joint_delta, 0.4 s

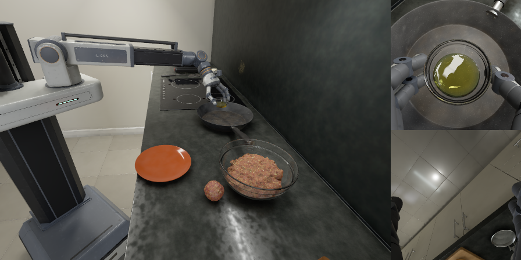R joints 16 111 158 0 -111 -106, 569 -319 288, 0 0 -100, 0 100 0, 126, tips 0 -75 146, 12 74 147, -12 74 147. L joints 57 85 208 45 -72 11, 565 652 97, 69 -16 -70, -22 -97 1, 65, tips 0 44 145, 12 -40 147, -12 -36 147. Torso joints 715. Camera 999 -161 473, -50 69 -52, 80 60 3

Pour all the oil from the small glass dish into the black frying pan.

L527493525504472461486t500486499i500513499m500510499
